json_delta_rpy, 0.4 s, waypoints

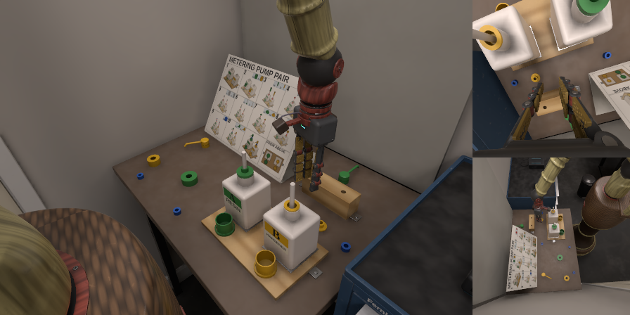R 587 187 125, -1 0 -100, 12 99 0, 36. Base. Camera 193 -232 610, 36 72 -59, 87 -49 -8

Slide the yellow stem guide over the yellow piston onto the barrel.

{"arm": {"position": {"x": -0.2, "y": -54.9, "z": -62.1}, "rotation": {"roll": -0.2, "pitch": -0.7, "yaw": -3.5}}, "base": {"forward": 0.1, "left": 0.0, "turn_left": 0.0}}
